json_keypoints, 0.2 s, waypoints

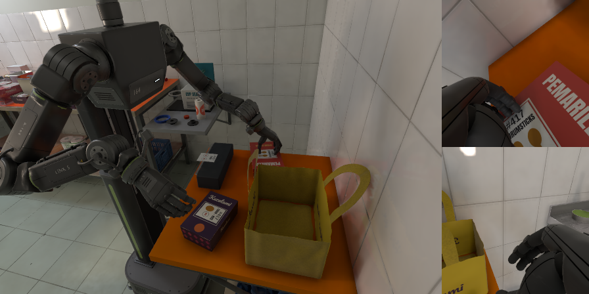R 401 -310 236, 44 44 -78, 77 -63 8, 34, tips 13 16 104, 18 62 105, 3 62 105, -11 63 103, -23 65 92. L 508 168 71, -8 -3 -100, -95 -31 8, 53, tips 13 -6 105, 18 -69 105, 4 -73 105, -10 -71 102, -23 -72 92. Base. Camera 641 -651 622, -33 78 -53, 94 34 -8
{"right": {"points": [347.4, -363.0, 329.5, 379.7, -293.1, 233.6, 421.3, -327.1, 238.0], "thumb": [12.9, 15.6, 104.1], "index": [17.9, 62.2, 105.4], "middle": [3.3, 62.1, 104.8], "ring": [-10.9, 63.2, 102.5], "little": [-23.0, 64.9, 91.8]}, "left": {"points": [517.5, 171.0, 190.7, 473.6, 156.5, 74.1, 542.5, 178.9, 68.1], "thumb": [12.9, -5.9, 104.8], "index": [17.9, -69.3, 105.5], "middle": [3.5, -73.2, 105.1], "ring": [-10.1, -71.2, 102.2], "little": [-23.1, -71.6, 92.0]}, "base": [0.0, 0.0, 0.000]}

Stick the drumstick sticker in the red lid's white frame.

{"right": {"points": [347.5, -362.9, 329.7, 379.8, -293.1, 233.7, 421.4, -327.1, 238.2], "thumb": [13.1, 15.5, 104.1], "index": [18.7, 61.9, 105.4], "middle": [3.3, 62.3, 105.0], "ring": [-11.0, 62.9, 102.5], "little": [-22.9, 65.1, 91.8]}, "left": {"points": [494.1, 161.9, 200.2, 452.7, 146.3, 83.5, 516.8, 170.2, 77.7], "thumb": [12.9, -8.9, 104.8], "index": [16.9, -69.3, 105.5], "middle": [3.5, -68.2, 105.1], "ring": [-10.1, -66.2, 102.2], "little": [-23.1, -67.6, 92.0]}}
